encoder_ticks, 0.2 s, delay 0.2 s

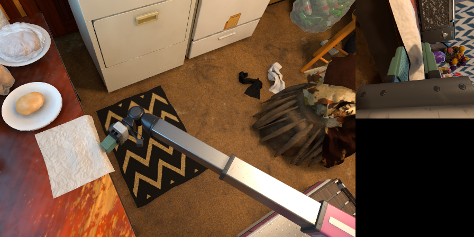R joints -119 82 307 305 91 -85 -8, -774 931 761, -92 -40 1, 1 1 100, 26. Camera -736 585 1641, 29 34 -90, 87 -48 10
699,2983,307,305,3085,1081,1959,26

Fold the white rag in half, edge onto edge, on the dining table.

704,2987,304,302,3083,1077,1958,16
